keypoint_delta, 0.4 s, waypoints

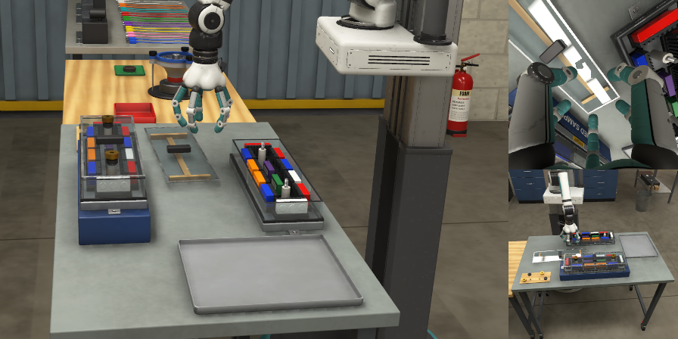R -93 607 1955, 0 100 -1, 24 -1 -97, 80, tips 0 -50 147, 44 -15 147, 28 38 147, -28 38 147, -44 -15 147. Base. Camera 1583, 2 35 94, 100 -5 0

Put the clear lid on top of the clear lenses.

R458518554503500487495501516t500506499i495502499m497495499r504495499l505502499 B500500500
